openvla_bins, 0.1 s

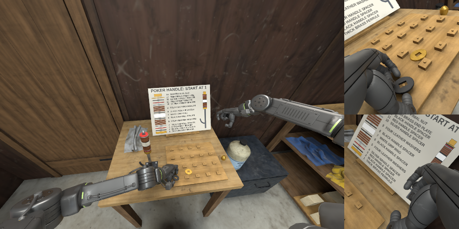R 264 47 613, -31 83 47, -45 -56 69, 26, tips 13 13 90, 13 66 91, 5 37 62, -9 34 56, -18 33 50. L 19 320 575, 41 79 45, -35 60 -72, 20, tips 14 -17 91, 14 -62 91, 5 -36 62, -8 -33 55, -18 -32 50. Base. Camera 622, 0 -78 -62

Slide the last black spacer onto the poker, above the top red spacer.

128 128 128 128 128 128 83 128 128 128 128 128 128 128 128 128 128 128 128 128 128 128 128 128 128 128 128 128 64 128 128 128 128 128 128 128 128 128 128 128 128 128 128 128 128 128 128
